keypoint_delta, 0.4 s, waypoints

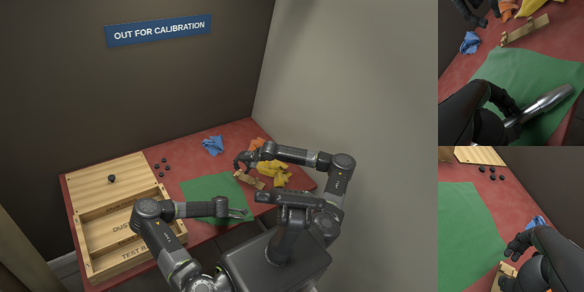R 207 1063 935, 0 100 0, -81 0 59, 30, tips 15 24 124, 24 69 125, 6 69 125, -10 40 66, -21 39 59. L 114 1149 732, 0 100 -1, -11 -1 -99, 16, tips 15 -32 124, 23 -64 126, 6 -64 126, -10 -41 57, -21 -41 52. Base. Camera 2026, 6 69 72, 100 -9 0

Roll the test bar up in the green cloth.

R500499499t500500499i500500500m500500500r500500500l501500499 L495470511500500518496500486t502477492i498511497m499512496r499500500l500499499 B500500500
